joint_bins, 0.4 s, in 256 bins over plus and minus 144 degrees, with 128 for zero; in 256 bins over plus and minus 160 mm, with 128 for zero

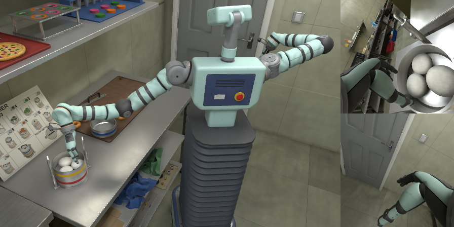R joints 103 103 -105 123 -133 63 -98, 457 -383 1169, 22 27 -94, 77 -63 0, 81, tips 13 -10 103, 18 89 104, 3 90 105. L joints -8 51 116 55 -1 -136 118, -222 707 986, 5 -20 -98, 97 25 0, 45, tips 13 0 104, 12 -78 105, 6 -36 62. Torso joints 360. Base. Camera -1177 403 1884, 81 -10 -57, -9 -99 4

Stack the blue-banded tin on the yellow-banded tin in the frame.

128 128 128 128 128 128 128 255 128 128 128 128 128 128 128 128 128 128 128 128 128 128 128 128 217 128 135 128 132 120 128 126 100 161 128 128 128 128
